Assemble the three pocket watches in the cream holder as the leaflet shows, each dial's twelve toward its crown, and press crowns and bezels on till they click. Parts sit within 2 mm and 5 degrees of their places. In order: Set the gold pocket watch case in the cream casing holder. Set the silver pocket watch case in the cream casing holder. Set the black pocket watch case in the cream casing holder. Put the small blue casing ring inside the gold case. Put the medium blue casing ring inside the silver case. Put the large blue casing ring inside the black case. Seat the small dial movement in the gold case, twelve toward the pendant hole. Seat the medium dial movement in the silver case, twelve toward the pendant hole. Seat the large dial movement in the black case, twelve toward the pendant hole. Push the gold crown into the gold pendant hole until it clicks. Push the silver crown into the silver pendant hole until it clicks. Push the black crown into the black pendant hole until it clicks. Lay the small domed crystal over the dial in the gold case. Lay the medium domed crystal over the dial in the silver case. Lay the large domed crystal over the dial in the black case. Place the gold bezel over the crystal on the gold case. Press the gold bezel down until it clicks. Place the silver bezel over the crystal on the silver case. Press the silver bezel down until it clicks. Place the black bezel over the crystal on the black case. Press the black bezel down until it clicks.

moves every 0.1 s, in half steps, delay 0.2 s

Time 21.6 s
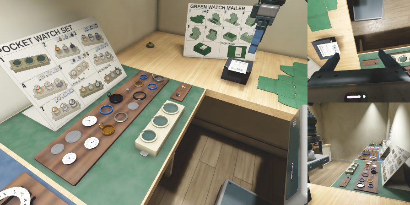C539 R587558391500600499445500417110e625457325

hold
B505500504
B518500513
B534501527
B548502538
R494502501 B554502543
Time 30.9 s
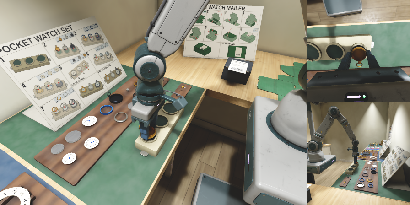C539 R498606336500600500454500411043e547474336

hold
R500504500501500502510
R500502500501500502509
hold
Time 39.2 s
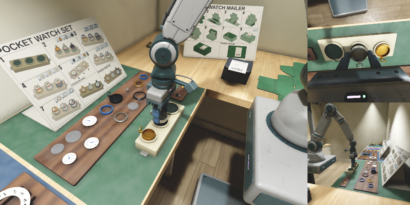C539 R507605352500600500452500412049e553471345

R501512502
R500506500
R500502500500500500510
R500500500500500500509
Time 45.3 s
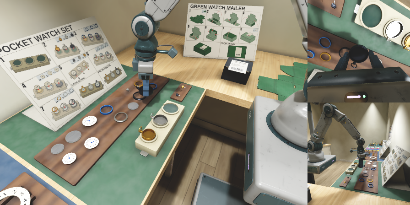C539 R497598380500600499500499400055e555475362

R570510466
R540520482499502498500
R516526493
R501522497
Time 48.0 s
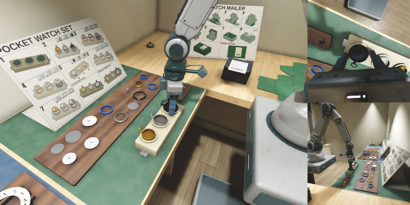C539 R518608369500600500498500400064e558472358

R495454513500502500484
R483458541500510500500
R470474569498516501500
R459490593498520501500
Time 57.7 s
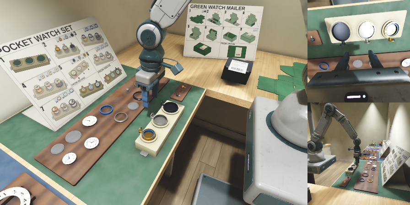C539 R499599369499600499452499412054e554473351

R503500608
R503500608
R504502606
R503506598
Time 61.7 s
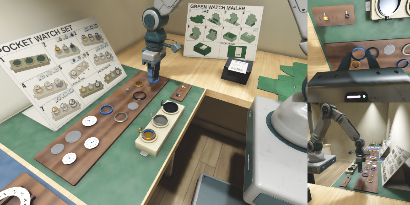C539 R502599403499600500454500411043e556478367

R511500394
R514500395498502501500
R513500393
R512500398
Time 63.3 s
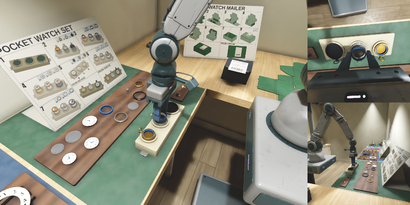C539 R507602352500600499452499412043e556470345

R500514500
R502508499
R498504501
R496504502504500505500
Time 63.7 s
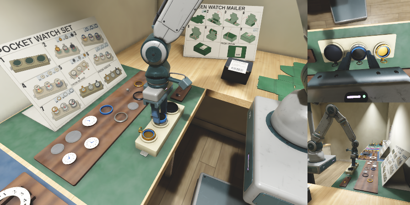C539 R507605352509599494452499412043e551474349

R500504500507500510500
R501504497506500513500
R500506500505500511500
R500504500503500507500
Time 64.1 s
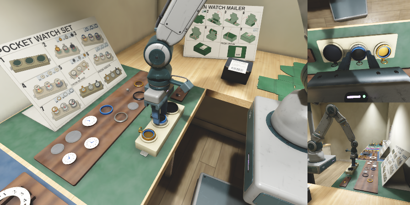C539 R507606352505600497452500412043e551473348

R500502500503500503507
hold
hold
hold
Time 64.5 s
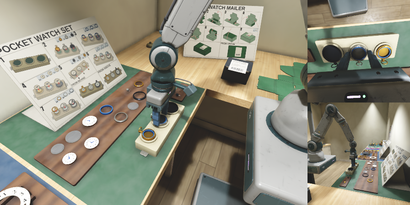C539 R507607352500600500452500412050e552473346

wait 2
R500494500
R500486500
R496472502
R487462506500500500510
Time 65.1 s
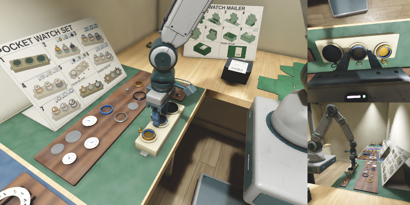C539 R507607353501600500452500412050e552472346

R461466516
R435478525
R412492534
R401498539
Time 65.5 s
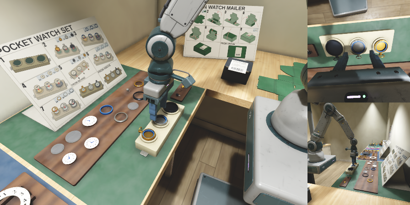C539 R504600354500600500452500412060e555470345

R397500540
R395500539499498503500
R397500538
R399502539
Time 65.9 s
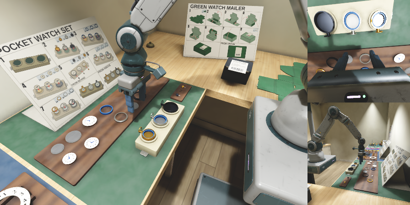C539 R484599361501600499452500412060e545478350

R407508536
R417514531
R447526520
R475536512
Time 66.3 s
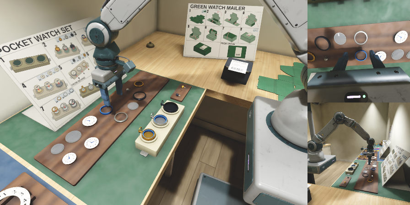C539 R464599370500600499453499412060e534490354

R493534503
R498522501
hold
R502502499
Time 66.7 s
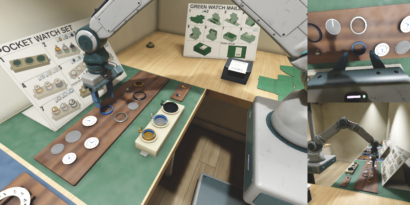C539 R456606373500600499452499412060e528499356

hold
hold
hold
R500510500
R500520500500498500500
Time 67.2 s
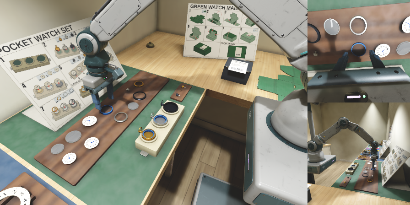C539 R456607372500600499453499412060e528499356

R500528500
R500530500
R502524499
R502516499
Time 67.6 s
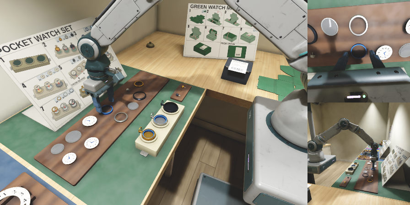C539 R456610372500600499453499412060e527501357

R500508500
R500504500
hold
R500500500500498500486
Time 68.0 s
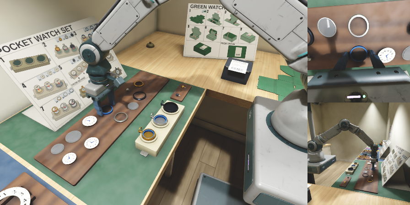C539 R457614372500600499453499412060e526503357

R500500500
hold
hold
hold
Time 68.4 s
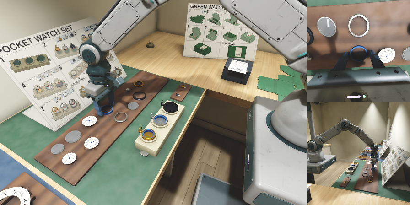C539 R456614372500600499454499411060e525503357

hold
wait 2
R500490500
R500478500
R504452500
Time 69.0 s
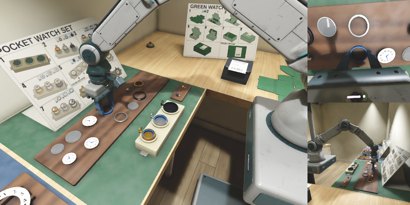C539 R456614372500600499454499411049e525503357

R514432498
R541428499499502498500
R569444497
R591468498
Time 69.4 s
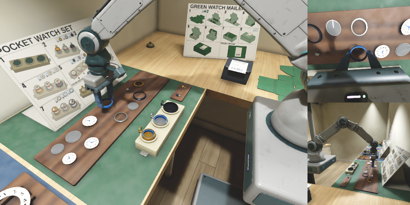C539 R458606372500600499454499411049e529497356

R602486497
R608498497500502500500
R608500497
R608500495
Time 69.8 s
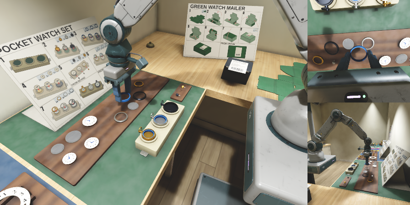C539 R475598371500600499453499412049e541484355

R608498495
R608500495501502497500
R604500496
R589502497
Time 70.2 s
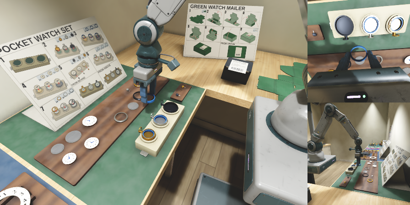C539 R500598370500600499453499412049e553474353

R570506499
R541514499500500500500
R517520499
R502518499
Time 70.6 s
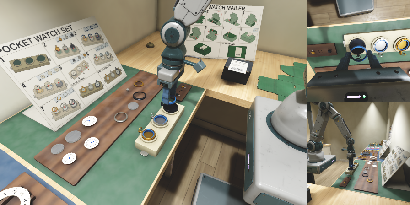C539 R517599370500600500452500412049e563468351

R500512500
hold
hold
hold
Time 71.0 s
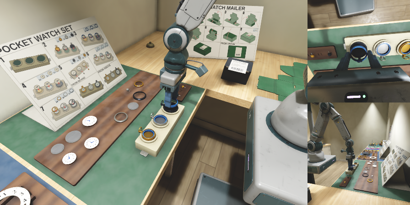C539 R518602369500600500452500412049e562469352

R500508500493500490500
R500514500489500481500e475522531
R498518501491500484500e476522529
R500514500
R501508497
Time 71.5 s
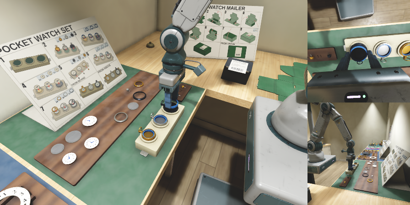C539 R518603369507600496452499412049e559471355

R498504501
R497504503502500505500
R498504501505500511500
R502504499508500512500
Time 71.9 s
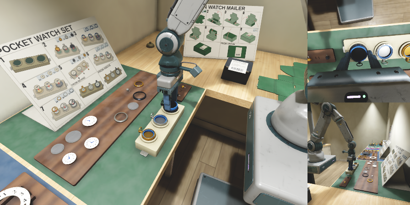C539 R518605369509599494452499412049e557473357

R502504499507500510500
R500504500503500507500
R500502500502500504510
R500502500501500502507
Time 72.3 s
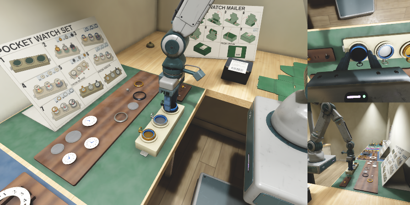C539 R518607369502600498452500412049e558472355

hold
hold
hold
hold
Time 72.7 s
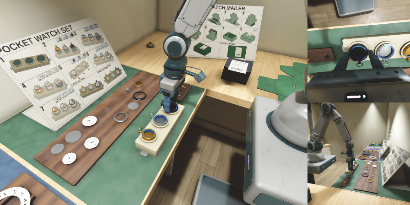C539 R517607369500600499452499412056e558471355

R500494500
R500486500
R497470497
R488460492500498500492
R465466476500494500500
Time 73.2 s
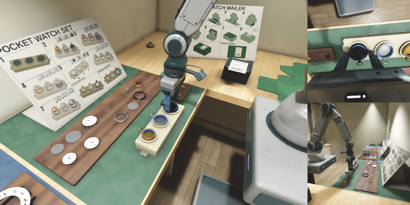C539 R517606369500600499452499412056e559471355

R440478459500488500500
R418492445500486500500
R408498439500484500500
R405500436500482500500
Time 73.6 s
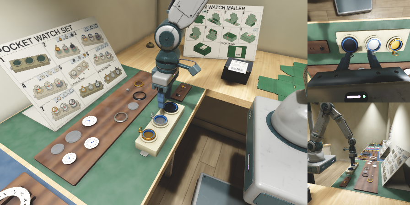C539 R509599364500600499457499410048e560469351

R403500437500482500500
R403500437500484500500
R405500436498484501500
R405500436498482501500
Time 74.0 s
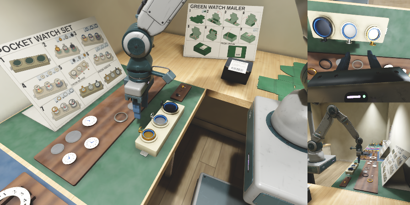C539 R489599351501600499468500405048e549474347

R406500438500482500500
R406502438501482502500
R405502436501482502500
R405500436498482501500
